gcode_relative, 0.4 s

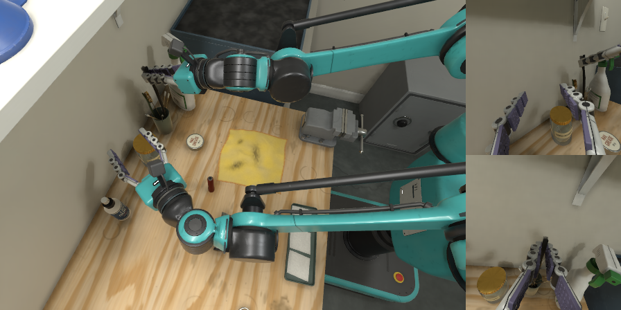R 953 -28 1052, 92 -12 -38, -13 -99 0, 9. L 926 166 1023, 82 -56 -10, -55 -83 11, 70. Camera 650 376 1498, 9 -47 -88, -97 -26 4

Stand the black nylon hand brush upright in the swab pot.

T1 G91 G1 X0.0 Y-0.3 Z-29.4 A0.0 B0.2 C0.0 S0.0
